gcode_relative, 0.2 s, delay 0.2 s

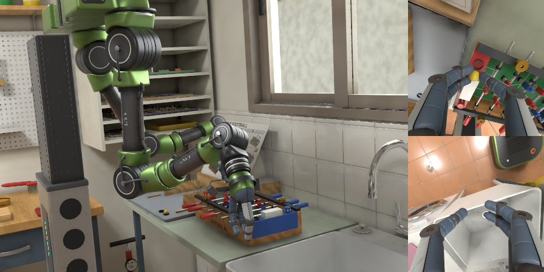R 218 -536 197, 0 0 -100, 24 97 0, 31, tips 0 -24 145, 12 24 146, -12 24 146. L 605 184 139, -1 0 -100, 27 -96 0, 10, tips 0 13 144, 12 -13 146, -12 -15 147. Base. Camera -342 -1465 589, 45 88 -13, 89 -46 -7

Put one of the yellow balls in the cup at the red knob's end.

T1 G91 G1 X-0.4 Y0.1 Z0.1 A0.0 B0.0 C0.0 S31.5
T2 G91 G1 X0.2 Y0.0 Z-0.5 A0.0 B0.0 C0.0 S0.0
